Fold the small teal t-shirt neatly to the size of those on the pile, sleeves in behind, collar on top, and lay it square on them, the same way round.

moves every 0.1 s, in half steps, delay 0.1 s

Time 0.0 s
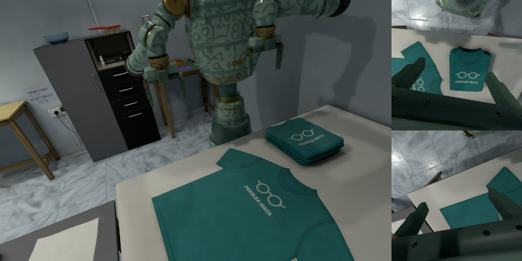C532 R464570424500600500597500524110e426546478 L559564452500600499597500524110e628516472

hold
B501497501
B504490502
B509481505
B514472507
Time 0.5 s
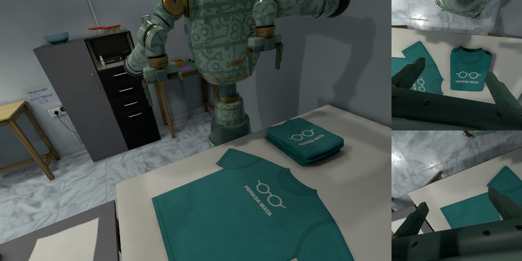C532 R463570422500600500597500524110e425546476 L557564450500600499597501524110e627516472

R496502496 L496500496 B518463510
B521455512
B524449513
B526445514
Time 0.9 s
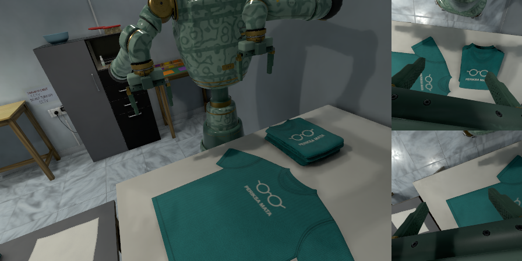C532 R452570408500600500596500527110e413546462 L545564439500600499596500527110e616516463

B528441515
B529439516
B529439516
B529441515
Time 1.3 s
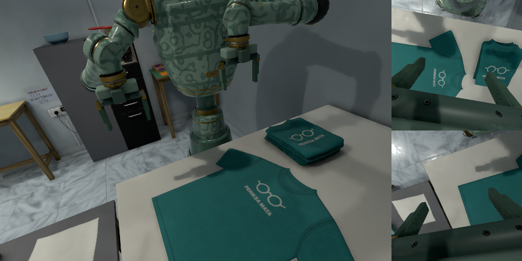C532 R436570386500600500595500532110e395546439 L527564421500600499595500532110e598516450

B527443514
B524448513
B522454512
B519461510
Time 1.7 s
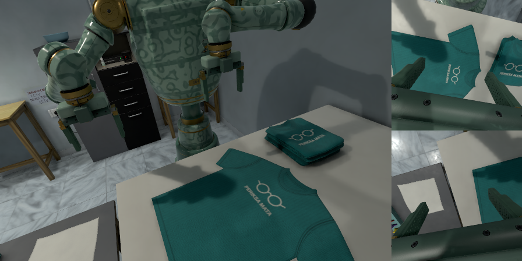C532 R421570365500600500593500536110e379546416 L512564404500600499593500536110e580516435

B514470508
B510478506
B506488503
hold
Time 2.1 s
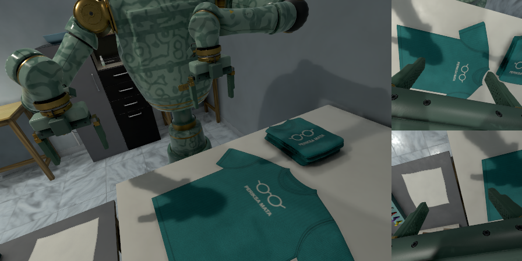C532 R415570354500600500593499538110e370546403 L504564395500600500593500538110e571516427

hold
hold
hold
hold
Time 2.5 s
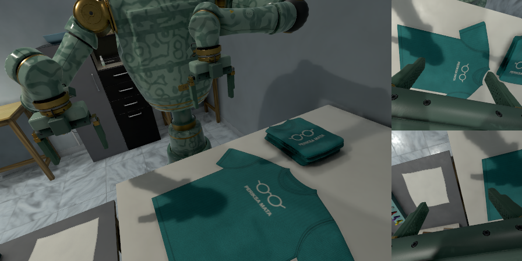C532 R415570354500600500593500538110e369546402 L505564395500600499593500538110e570516426

hold
hold
L501500501500502500496
L504504501500504500493
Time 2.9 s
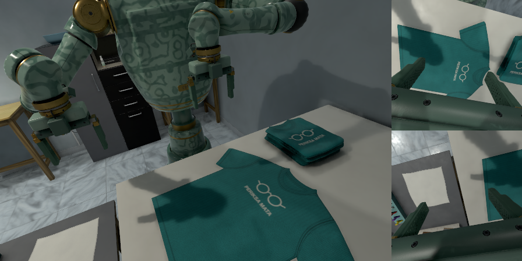C532 R415570354500600500593500538110e369546402 L504564395500600499593500538109e570516426

L507508501500508500500
L511510499500510500496
L516514501500514500500
L518518500500518500496
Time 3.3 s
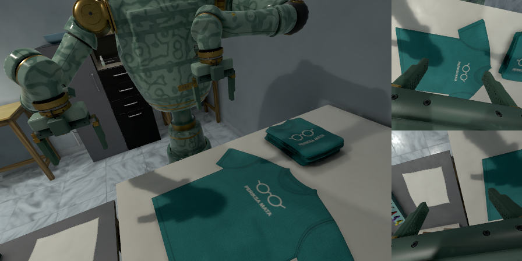C532 R415570354500600500593500538110e369546402 L506566395500600500595500532099e571517427

L521522500500520500500
L524524500500522500497
L526528502500526500500
L527530500500528500497
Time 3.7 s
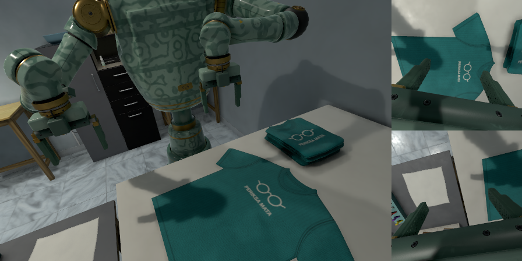C532 R415570354500600500593500538110e369546402 L511571395500600500599500516092e574522431

L530530500500530500500
L533532500499532499496e510536531
L534534501499532499500
L534536501500534500497
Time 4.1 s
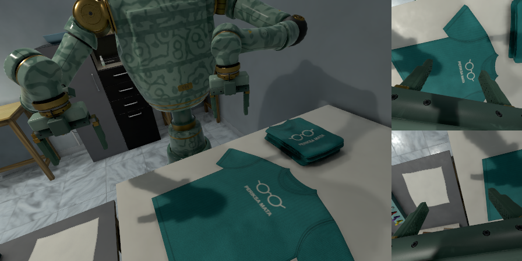C532 R415570354500600500593500538110e369546402 L518578395500600500600500492085e576529437

L535536500500534500500
L537538501500536500496
L537538501500536500500
L535538500500536500496
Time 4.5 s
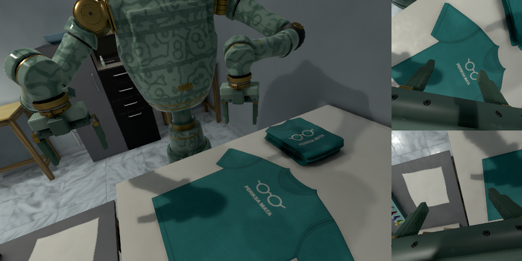C532 R415570354500600500593500538110e369546402 L525586395500600500594500467078e578535444

L537538501500536500500
L537538501500536500497
L535538500499536499500
L535536500499536499497
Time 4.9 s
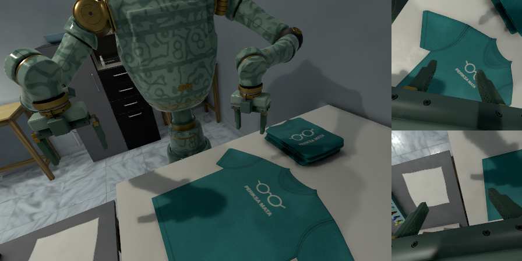C532 R415570354500600500593500538110e369546402 L533595394500600500582500443071e580539450

L531534501500534500500
L533534500500532500496
L533532500500530500500
L530528500500530500496
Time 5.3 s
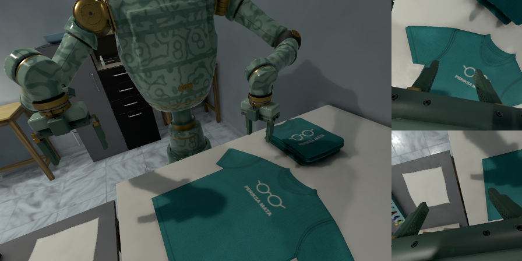C532 R415570354500600500593500538110e369546402 L541603394500600500565500424064e581542454

L524528500500528500500
L523526499499524501497
L521522500499520501500
L520518502499518499496
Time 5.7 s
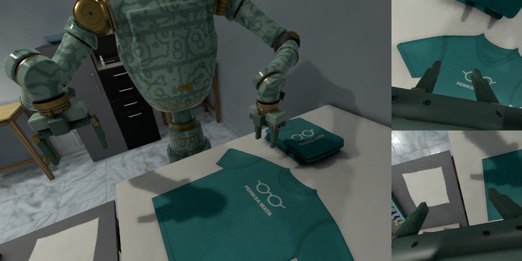C532 R415570354500600500593500538110e369546402 L546609394499600500549500413057e581543457

L516514501499516499500
L513512501500512500497
L508508500500508500500
L506506500500506500500
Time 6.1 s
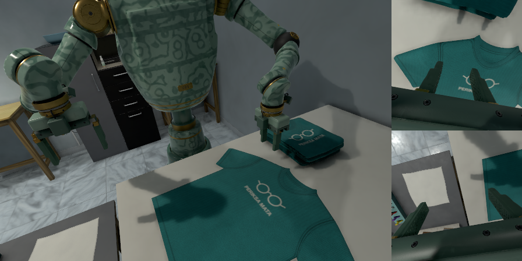C532 R415570354500600500593500538110e369546402 L549612394500600500539500408050e581544458

hold
hold
L499498501
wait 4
R499504499499496501500
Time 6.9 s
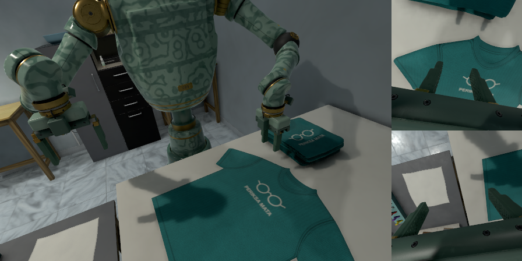C532 R415570354500600500593500538110e369546402 L550612394500600500537500407050e581544458

R494510495497492506500
R490516493496486510500
R487522488492480515500
R482530484491472519500
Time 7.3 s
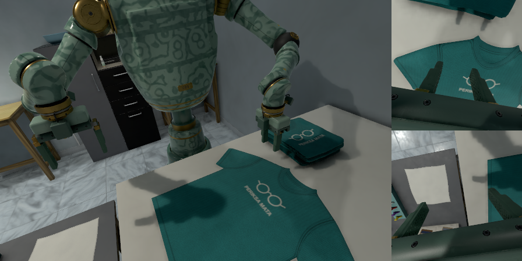C532 R413573353495600498589505545110e369546402 L550612394500600500537500407050e581544458

R479534481491466522500
R479538478490458526500
R479542476490452529500
R479546473489444533500e498506511
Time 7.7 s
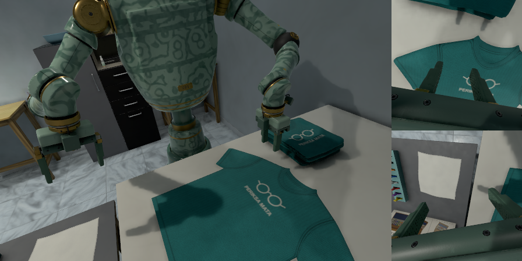C532 R409581348480597487571524566110e370547403 L550612394500600500537500407050e581544458

R482548473491438537500e495504512 Le496506502
R487548472491430540500e498508514
R496548472492422544500e498510517
R506550476495414547500e498510517
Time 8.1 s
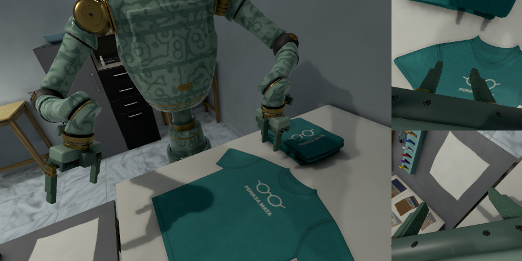C532 R406592342464587467522542588110e370549406 L550612394500600500537500407050e581545459

R520552478497408551500e498510517
R535550483496402553500
R553548489494396554500
R571552505496390555500
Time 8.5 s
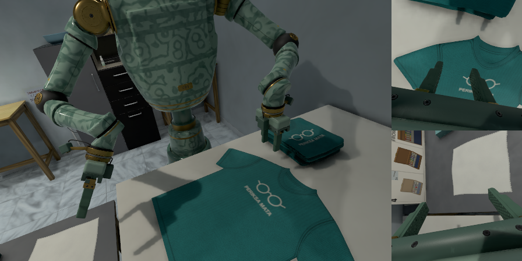C532 R411603337466572439445538575110e369551409 L550612394500600500537500407050e581545459

R594534501489388554500
R619480467473392548500
R640432443457396545500e514498478
R650412453447398544500e517496475
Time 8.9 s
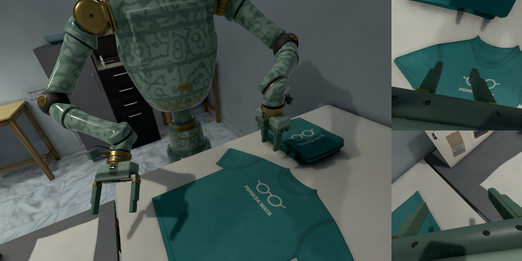C532 R433604332501553415401510505110e370552410 L550612394500600500537500407050e581545459

R656410479440398548500e516494474
R655416508436398553500e515492471
R649430532432402554500e517492469
R637444554428404556500e517490469
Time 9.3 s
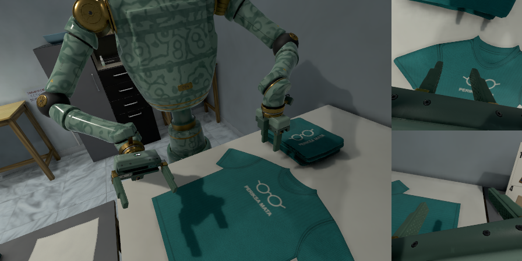C532 R465587330552525418428461443110e374551404 L550612394500600500537500407050e581545459

R620462573424406558500e515490471
R601482585421408555500e515488471
R578500592421410552500e517488472
R556518593421412552500e517488475
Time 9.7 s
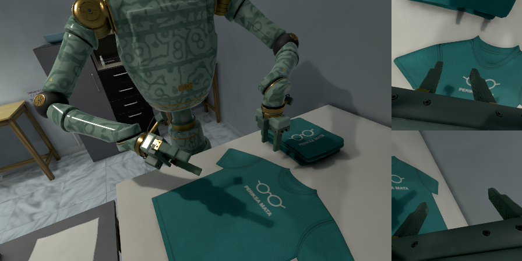C532 R490581346588519456497411455110e378549397 L550612394500600500537500407050e581545459

R533536589422414551500e517488475
R511546583423414549500e517486475
R488556567427416548500
R469562550432420546500
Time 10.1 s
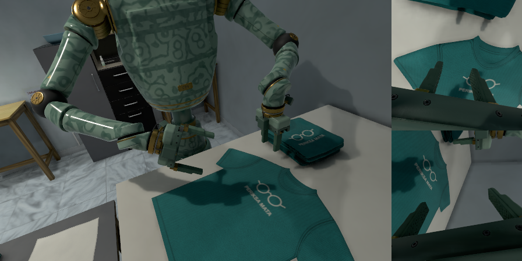C532 R495590364591541498541412523110e381546392 L550612394500600500537500407050e581545459

R454564534436422544500e514484475
R441560517441424544500e514486478
R434554502447426544500e514484478
R430546488453432541500e514482478
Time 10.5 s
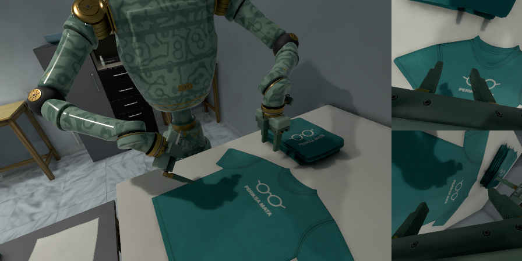C532 R485604371567572517533450580110e384543387 L550612394500600500537500407050e581545459

R428538478457436539500e513482479
R429528471462442539500e512484484
R430520464467448537500e511486485
R434512462472454534500e509488487
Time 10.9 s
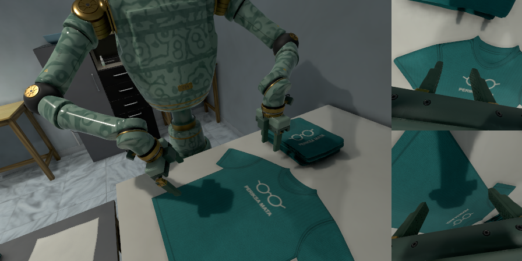C532 R470612366535593515500483599110e386540383 L550612394500600500537500407050e581545459

R441506463475458531500e509488487
R451500464480464528500e508490488
R459496468484472523500e508492491
R467496473487478521500
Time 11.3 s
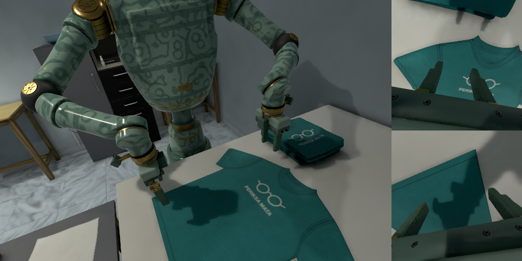C532 R458613358510599506473497596110e388537381 L550613394500600500537500407050e581545459

R475496480489484515500
R482496487495490509500
R491496492497494506500
hold
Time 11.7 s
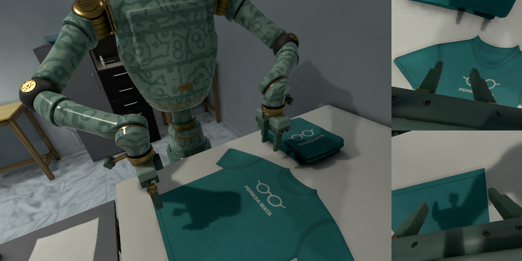C532 R453613354501600500463500593110e388536380 L550612394500600500537500407050e581545459

hold
R500506500500500500480 L500506500
R500514500500500500460 L500514500
R500524500 L500524500
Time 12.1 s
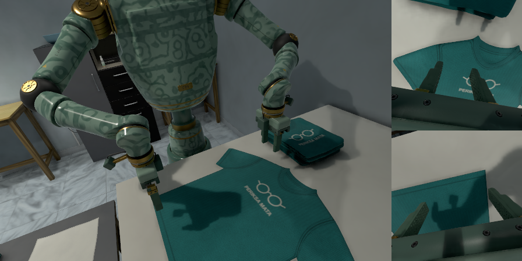C532 R453613354500600500462500593110e389536380 L550613394500600500537500407050e580545459

R500532500499502499460 L501532499
R501540499 L501540499
R500544497 L503544500
R500546500500500500460 L503546500
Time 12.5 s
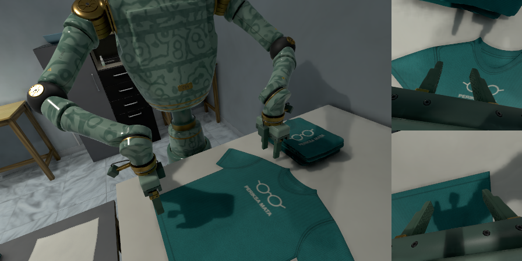C532 R453621354500600500463500593075e391539381 L550621393500600500537500407050e578547459

R501544499 L501546499
R500542497 L501542499
R501534499 L501534499
R500526500 L501526499
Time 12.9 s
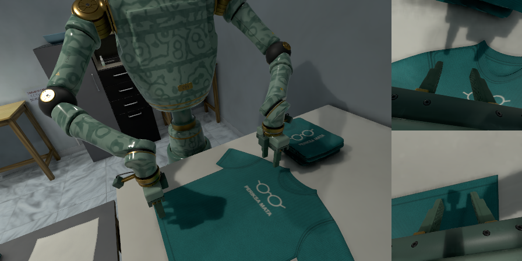C532 R453631353500600500463500593050e395543383 L551631393500600500537500407050e574551458

R500516500 L500518500
R500508500
hold
hold
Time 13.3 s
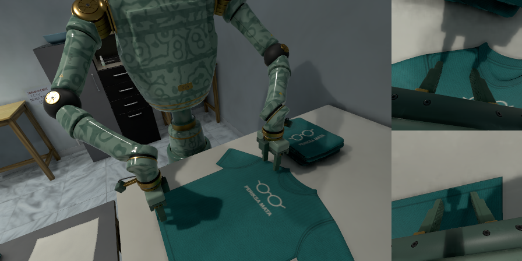C532 R453634353500600500463500593050e397545384 L551634392500600500537500407050e572552457

hold
L500500500
R500502500 L500504500
R500504500 L500504500
R499506501 L499504501
